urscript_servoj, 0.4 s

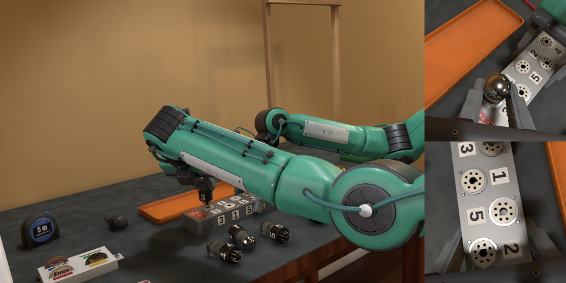R joints 46 34 -40 90 -117 81 -19, 692 -202 800, 28 38 -88, 80 -59 0, 70. L joints 64 -13 -18 42 52 -86 115, 768 -123 874, -1 -70 -71, -100 2 -1, 28. Torso joints 544. Camera 473 619 1119, 33 -93 -18, -94 -32 -9
servoj([0.8106, 0.5980, -0.6922, 1.5740, -2.0504, 1.4181, -0.3293]) # right
rq_move(93) # right
servoj([1.1091, -0.2202, -0.3091, 0.7276, 0.9013, -1.5048, 2.0076]) # left
rq_move(191) # left
set_torso([0.544])

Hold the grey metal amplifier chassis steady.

servoj([0.8112, 0.5982, -0.6922, 1.5747, -2.0504, 1.4190, -0.3291]) # right
rq_move(125) # right
servoj([1.1298, -0.2265, -0.3410, 0.7172, 0.8687, -1.5331, 2.0327]) # left
rq_move(220) # left
